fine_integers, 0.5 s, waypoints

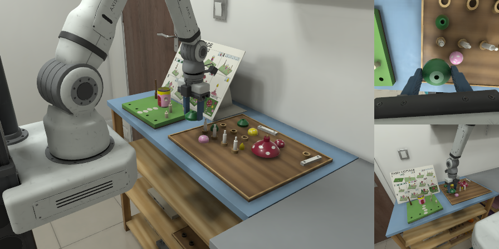R 482 94 893, 0 0 -100, 12 -99 0, 55. Base. Camera -125 -709 1342, 53 73 -44, 81 -58 1
48230,9377,89256,31336,1953,72,5467,0,0,0

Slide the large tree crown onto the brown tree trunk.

51558,28593,93477,30808,6508,53,4467,16,1,-1
